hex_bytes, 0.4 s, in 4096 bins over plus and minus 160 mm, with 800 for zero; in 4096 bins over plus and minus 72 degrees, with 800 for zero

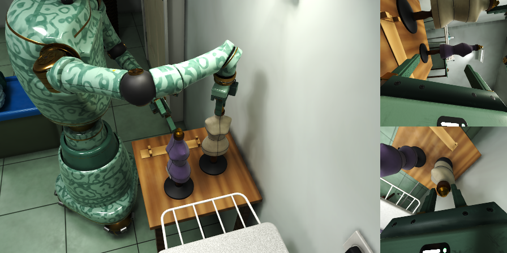R 122 772 800, 0 100 -1, 34 1 94, 37. L -63 965 920, 38 2 -92, -31 -94 -15, 110. Base. Camera 1093, 2 74 68, 100 -3 0

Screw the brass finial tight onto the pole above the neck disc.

8057FE801806809257AAC800800800800800800000800800800
